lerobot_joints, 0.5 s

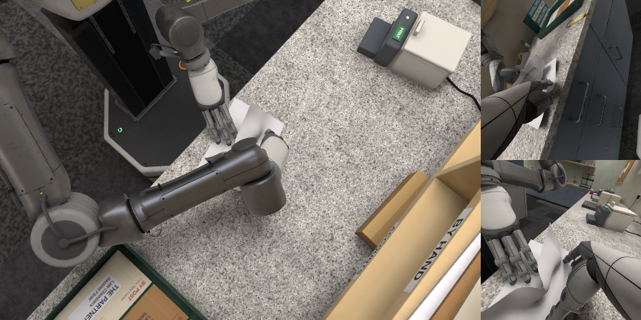R joints 49 35 -65 98 91 -66 -27, 487 -34 22, -35 -9 -93, -6 100 -7, 73, tips 9 -10 133, 17 112 134, 7 47 80, -11 43 72. L joints 29 25 -97 126 -11 -98 63, 324 6 -3, 8 27 -96, -82 57 9, 40, tips 30 -105 101, 29 -155 104, 4 -166 109, -19 -156 105. Torso joints 850. Camera 623 -233 953, -15 17 -97, 75 66 -1
{"right_j1.pos": 48.6, "right_j2.pos": 35.2, "right_j3.pos": -65.0, "right_j4.pos": 98.1, "right_j5.pos": 91.0, "right_j6.pos": -65.5, "right_j7.pos": -26.7, "right_grip.pos": 71, "right_thumb_x.pos": 8.8, "right_thumb_y.pos": -9.7, "right_thumb_z.pos": 133.1, "right_index_x.pos": 16.8, "right_index_y.pos": 112.4, "right_index_z.pos": 134.2, "right_middle_x.pos": 6.7, "right_middle_y.pos": 46.9, "right_middle_z.pos": 80.1, "right_ring_x.pos": -11.0, "right_ring_y.pos": 43.4, "right_ring_z.pos": 71.8, "left_j1.pos": 29.2, "left_j2.pos": 25.1, "left_j3.pos": -96.5, "left_j4.pos": 126.4, "left_j5.pos": -10.5, "left_j6.pos": -97.6, "left_j7.pos": 63.3, "left_grip.pos": 38, "left_thumb_x.pos": 30.4, "left_thumb_y.pos": -104.5, "left_thumb_z.pos": 101.2, "left_index_x.pos": 28.8, "left_index_y.pos": -155.3, "left_index_z.pos": 104.0, "left_middle_x.pos": 4.3, "left_middle_y.pos": -165.9, "left_middle_z.pos": 109.5, "left_ring_x.pos": -19.3, "left_ring_y.pos": -156.2, "left_ring_z.pos": 105.1, "t1.pos": 850.3}

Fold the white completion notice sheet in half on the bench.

{"right_j1.pos": 51.9, "right_j2.pos": 33.8, "right_j3.pos": -68.6, "right_j4.pos": 99.6, "right_j5.pos": 85.5, "right_j6.pos": -68.4, "right_j7.pos": -18.7, "right_grip.pos": 70, "right_thumb_x.pos": 8.8, "right_thumb_y.pos": -9.1, "right_thumb_z.pos": 133.1, "right_index_x.pos": 16.4, "right_index_y.pos": 111.8, "right_index_z.pos": 134.7, "right_middle_x.pos": 6.7, "right_middle_y.pos": 46.9, "right_middle_z.pos": 80.0, "right_ring_x.pos": -10.7, "right_ring_y.pos": 43.5, "right_ring_z.pos": 71.5, "left_j1.pos": 29.3, "left_j2.pos": 24.8, "left_j3.pos": -96.2, "left_j4.pos": 126.4, "left_j5.pos": -9.5, "left_j6.pos": -98.1, "left_j7.pos": 63.0, "left_grip.pos": 36, "left_thumb_x.pos": 30.2, "left_thumb_y.pos": -104.3, "left_thumb_z.pos": 101.8, "left_index_x.pos": 28.9, "left_index_y.pos": -153.9, "left_index_z.pos": 105.5, "left_middle_x.pos": 6.3, "left_middle_y.pos": -162.9, "left_middle_z.pos": 112.5, "left_ring_x.pos": -20.1, "left_ring_y.pos": -157.0, "left_ring_z.pos": 104.2, "t1.pos": 850.1}
